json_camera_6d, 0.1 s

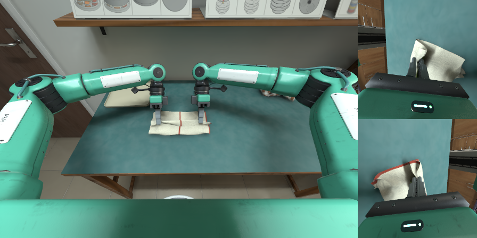R 100 6 584, 1 96 29, 2 29 -96, 2. L -92 11 582, 2 96 29, -2 -29 96, 8. Base. Head 0 50. Camera 1283, 0 -64 -77
{"right": {"position": [0.100, 0.006, 0.584], "rotation": [1.000, -0.013, 0.018, 0.021, 0.286, -0.958], "gripper": 0.002}, "left": {"position": [-0.092, 0.011, 0.582], "rotation": [-1.000, 0.023, -0.017, -0.023, -0.286, 0.958], "gripper": 0.008}, "base": [0.000, 0.000, 0.000], "head": [-0.002, 0.874]}

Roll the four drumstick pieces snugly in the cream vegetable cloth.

{"right": {"position": [0.100, 0.004, 0.592], "rotation": [1.000, -0.013, 0.018, 0.021, 0.260, -0.965], "gripper": 0.000}, "left": {"position": [-0.093, 0.009, 0.589], "rotation": [-1.000, 0.023, -0.018, -0.023, -0.260, 0.965], "gripper": 0.005}, "base": [0.000, 0.000, 0.000], "head": [-0.002, 0.871]}
